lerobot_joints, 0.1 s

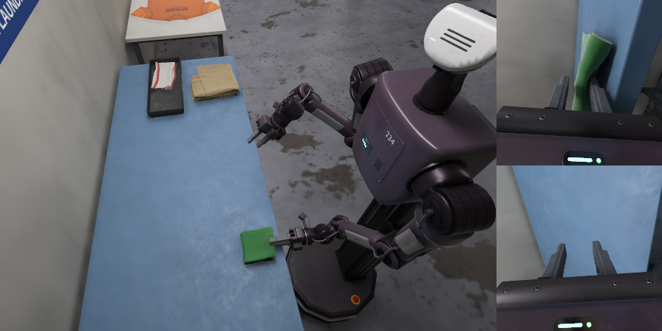R joints -16 4 32 136 -81 -62 -26, 413 -298 264, 64 0 -77, -77 1 -64, 39. L joints -3 -1 -71 45 76 13 132, 389 31 33, 100 0 -7, -7 0 -100, 30. Torso joints 882. Base. Camera 540 447 1105, -8 -60 -80, -99 13 0
{"right_j1.pos": -15.6, "right_j2.pos": 3.5, "right_j3.pos": 32.1, "right_j4.pos": 136.0, "right_j5.pos": -81.5, "right_j6.pos": -61.9, "right_j7.pos": -26.1, "right_grip.pos": 35, "left_j1.pos": -3.3, "left_j2.pos": -1.2, "left_j3.pos": -70.6, "left_j4.pos": 44.6, "left_j5.pos": 75.6, "left_j6.pos": 13.0, "left_j7.pos": 132.4, "left_grip.pos": 27, "t1.pos": 882.2, "forward.pos": 0.0, "left.pos": 0.0, "turn_left.pos": 0.0}

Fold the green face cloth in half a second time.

{"right_j1.pos": -15.6, "right_j2.pos": 3.5, "right_j3.pos": 32.1, "right_j4.pos": 136.0, "right_j5.pos": -81.5, "right_j6.pos": -61.9, "right_j7.pos": -26.1, "right_grip.pos": 35, "left_j1.pos": -3.6, "left_j2.pos": -0.9, "left_j3.pos": -70.8, "left_j4.pos": 45.1, "left_j5.pos": 75.8, "left_j6.pos": 13.0, "left_j7.pos": 132.2, "left_grip.pos": 27, "t1.pos": 882.3, "forward.pos": 0.2, "left.pos": 0.0, "turn_left.pos": 0.0}
